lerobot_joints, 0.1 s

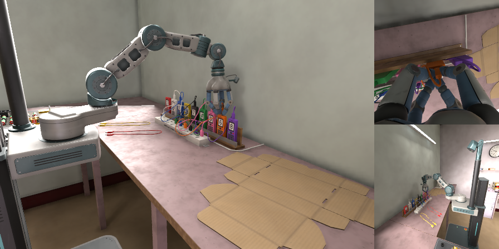R joints -17 29 43 65 20 69 115, 688 -109 143, 1 -13 -99, -83 -55 7, 0, tips 0 -13 154, 19 0 158, 0 -1 147, -11 0 154. Torso joints 575. Base. Camera -42 -921 416, 54 79 -30, 83 -56 1
{"j1.pos": -17.3, "j2.pos": 29.3, "j3.pos": 43.0, "j4.pos": 64.7, "j5.pos": 20.3, "j6.pos": 69.3, "j7.pos": 115.0, "grip.pos": 0, "thumb_x.pos": 0.0, "thumb_y.pos": -12.6, "thumb_z.pos": 153.7, "index_x.pos": 19.0, "index_y.pos": 0.0, "index_z.pos": 158.5, "middle_x.pos": 0.0, "middle_y.pos": -1.4, "middle_z.pos": 146.8, "ring_x.pos": -11.4, "ring_y.pos": 0.0, "ring_z.pos": 154.3, "t1.pos": 574.7, "forward.pos": 0.0, "left.pos": 0.0, "turn_left.pos": 0.0}

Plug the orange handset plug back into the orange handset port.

{"j1.pos": -16.8, "j2.pos": 28.7, "j3.pos": 44.1, "j4.pos": 63.8, "j5.pos": 20.3, "j6.pos": 69.6, "j7.pos": 115.0, "grip.pos": 0, "thumb_x.pos": 0.0, "thumb_y.pos": 16.7, "thumb_z.pos": 131.9, "index_x.pos": -33.8, "index_y.pos": 0.0, "index_z.pos": 108.6, "middle_x.pos": 0.0, "middle_y.pos": -28.1, "middle_z.pos": 119.1, "ring_x.pos": 31.0, "ring_y.pos": 0.0, "ring_z.pos": 112.8, "t1.pos": 574.3, "forward.pos": 0.0, "left.pos": 0.0, "turn_left.pos": 0.0}
